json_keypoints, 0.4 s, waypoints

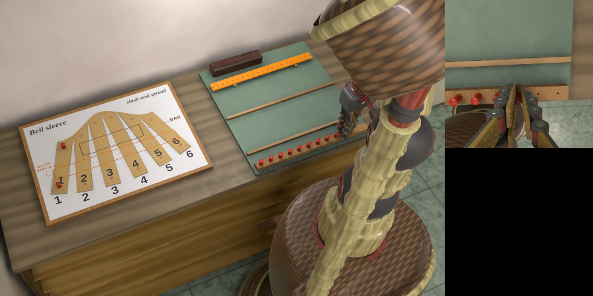R 263 -276 49, 0 0 -100, -30 -96 0, 8. Base. Camera -182 636 1291, 42 -39 -82, -66 -75 3
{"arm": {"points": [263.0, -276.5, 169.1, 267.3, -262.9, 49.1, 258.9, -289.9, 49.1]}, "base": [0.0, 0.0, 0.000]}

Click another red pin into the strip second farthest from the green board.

{"arm": {"points": [267.5, -271.6, 200.8, 270.7, -262.1, 80.8, 264.7, -281.2, 80.9]}, "base": [0.1, 0.1, 0.000]}
